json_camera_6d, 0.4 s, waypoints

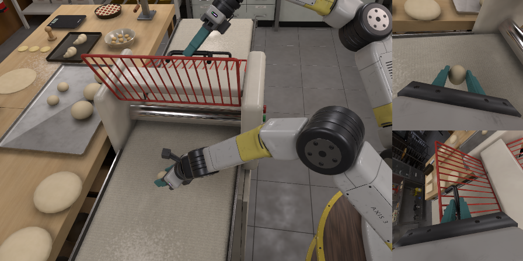R -21 -227 914, -61 71 35, 19 -30 94, 14. L -109 157 1061, -49 27 83, 56 -63 54, 48. Camera 936, -9 -69 -72
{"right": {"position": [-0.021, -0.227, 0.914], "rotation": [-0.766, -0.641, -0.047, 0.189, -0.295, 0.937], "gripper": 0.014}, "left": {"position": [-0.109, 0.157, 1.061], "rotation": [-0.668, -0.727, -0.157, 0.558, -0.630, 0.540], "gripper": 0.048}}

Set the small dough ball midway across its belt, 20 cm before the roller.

{"right": {"position": [-0.017, -0.232, 0.920], "rotation": [-0.765, -0.642, -0.045, 0.198, -0.301, 0.933], "gripper": 0.000}, "left": {"position": [-0.091, 0.094, 1.134], "rotation": [-0.600, -0.790, -0.129, 0.659, -0.579, 0.480], "gripper": 0.045}}
